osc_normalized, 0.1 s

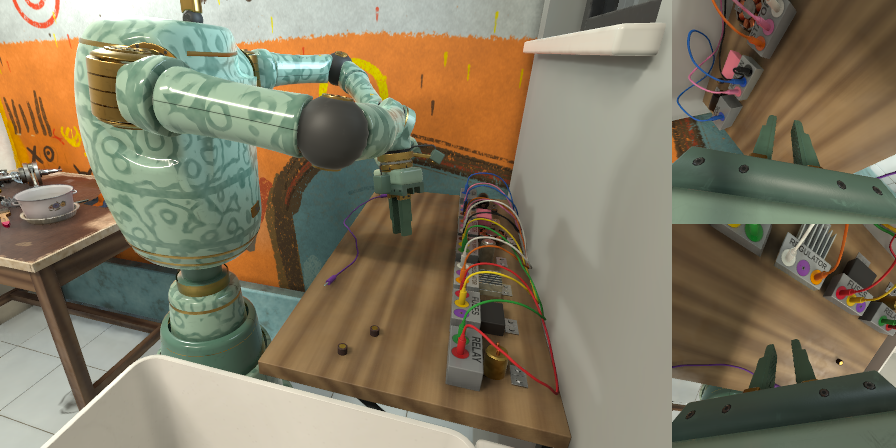R 477 -82 107, 14 -21 -97, 46 -85 25, 22. L 521 223 100, 47 9 -88, -85 -21 -48, 22. Base. Camera 415 -810 433, -9 91 -40, 100 10 0

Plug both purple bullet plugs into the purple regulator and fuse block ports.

[-0.058, -0.008, -0.021, -0.070, 0.121, 0.069, 0.60, -0.041, 0.074, -0.012, 0.145, 0.028, -0.127, 0.60, 0.000, 0.000, 0.000]
